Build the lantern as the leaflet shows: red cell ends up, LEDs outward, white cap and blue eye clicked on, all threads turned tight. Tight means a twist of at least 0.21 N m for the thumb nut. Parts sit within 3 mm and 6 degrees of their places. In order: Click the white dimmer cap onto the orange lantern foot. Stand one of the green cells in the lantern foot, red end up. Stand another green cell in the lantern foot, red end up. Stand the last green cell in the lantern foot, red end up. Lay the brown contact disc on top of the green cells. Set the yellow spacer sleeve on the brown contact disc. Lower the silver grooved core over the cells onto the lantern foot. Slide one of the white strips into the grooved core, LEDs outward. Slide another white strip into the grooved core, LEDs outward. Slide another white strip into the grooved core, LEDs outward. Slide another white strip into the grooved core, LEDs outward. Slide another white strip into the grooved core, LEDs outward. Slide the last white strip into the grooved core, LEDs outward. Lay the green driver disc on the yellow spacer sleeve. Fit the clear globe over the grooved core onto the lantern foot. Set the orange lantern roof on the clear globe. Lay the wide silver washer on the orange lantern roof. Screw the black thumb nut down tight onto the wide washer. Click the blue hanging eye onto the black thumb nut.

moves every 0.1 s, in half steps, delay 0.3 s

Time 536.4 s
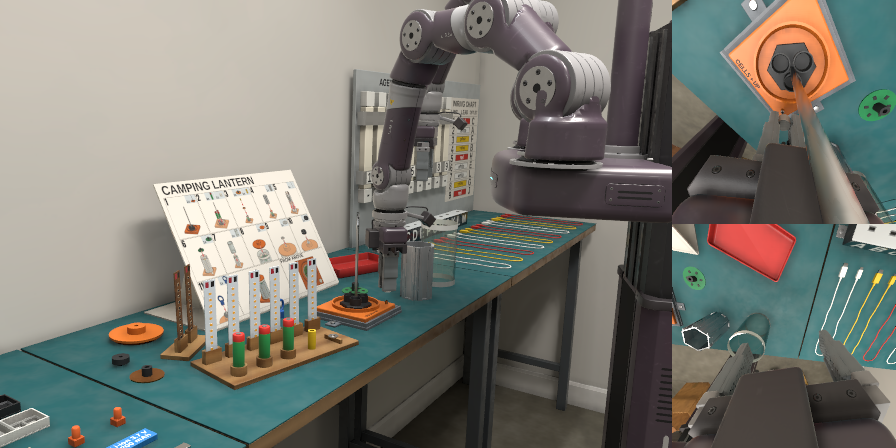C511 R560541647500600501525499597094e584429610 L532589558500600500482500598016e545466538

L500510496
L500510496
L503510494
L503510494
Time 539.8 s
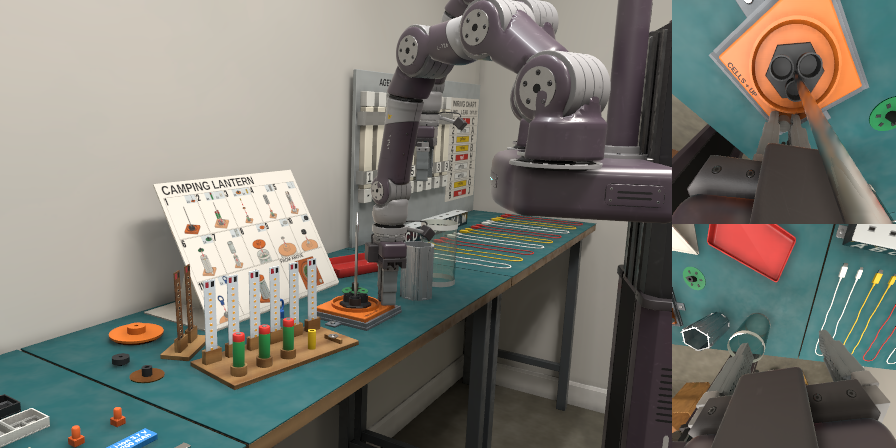C511 R560540647500600501525499597094e584429610 L532596557500600500482500598016e543472539

hold
hold
hold
L502496498
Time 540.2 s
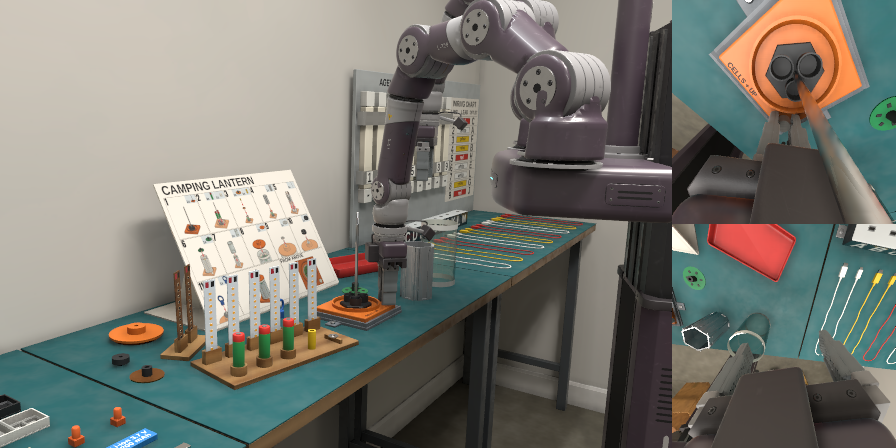C511 R560540647500600501525499597094e584429610 L532596557500600500482500598034e543472539

L502484496
L503468490
L504456462
L504454428
L497458403
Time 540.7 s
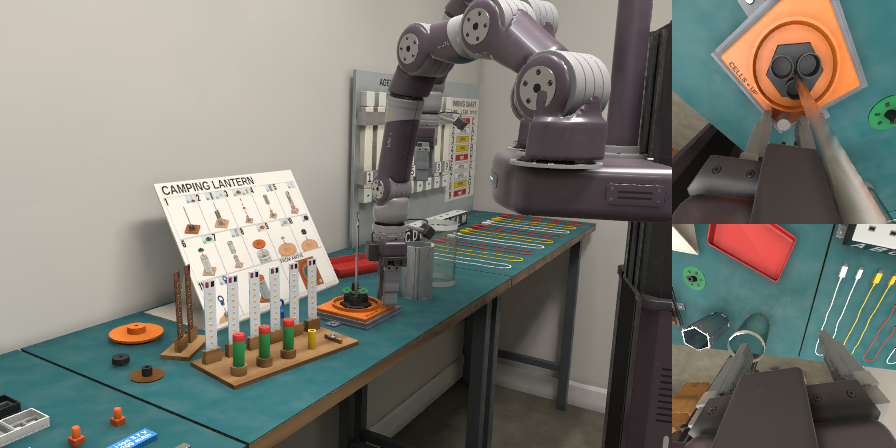C511 R560541647500600501525499597094e584429610 L532594557500600500482500598034e544468538

L488462388
L473466384498494500500
Re500500504 L458470387498488500500e463470413
L443472395500480500500e462476407
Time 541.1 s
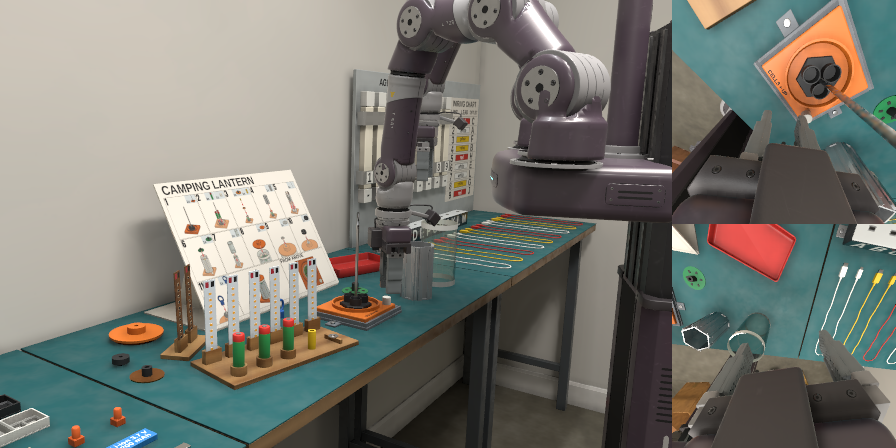C511 R560541647500600501525500597094e584429610 L531584541500600501482499598034e540457527

L430470406500472498500
L417470412501466494500
L411470417503464490500
L406474427506464485500
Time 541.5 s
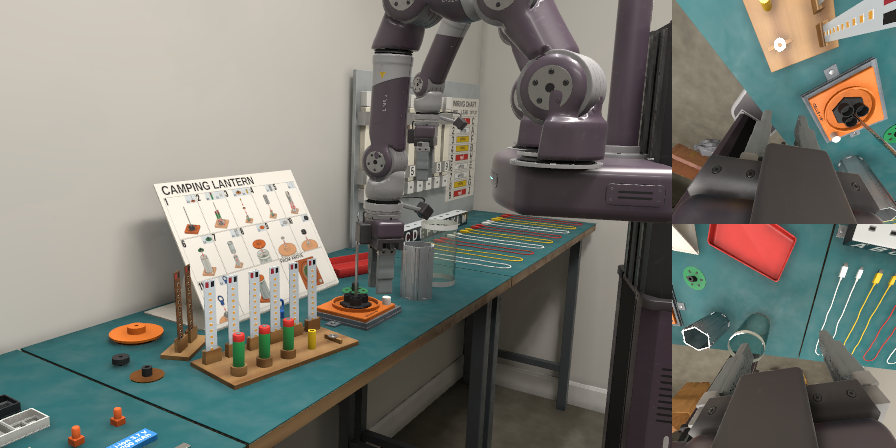C511 R560540647500600501525500597094e583428610 L521578519500600501471499596034e532451508

L403476435508466483500
L408482441510472485500
L419492449509480489500
L444506463505486492500
